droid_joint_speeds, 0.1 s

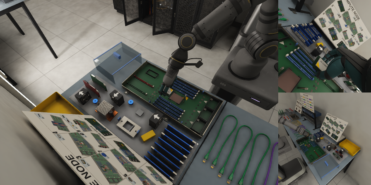R joints 44 12 5 116 45 28 -76, 440 -221 114, 0 -5 -100, 100 -1 0, 39, tips 13 14 105, 18 65 105, 3 66 105. Torso joints 502. Base. Camera 821 -34 684, -42 -40 -81, -63 77 -5

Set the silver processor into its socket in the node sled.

[0.13, -0.09, 0.08, 0.64, 0.77, -0.34, -0.93, 0.70, 0.000, 0.000, 0.000, 0.000, 0.000, 0.000, 0.000, 0.000, 0.000, 0.000, 0.000, 0.000, 0.00]
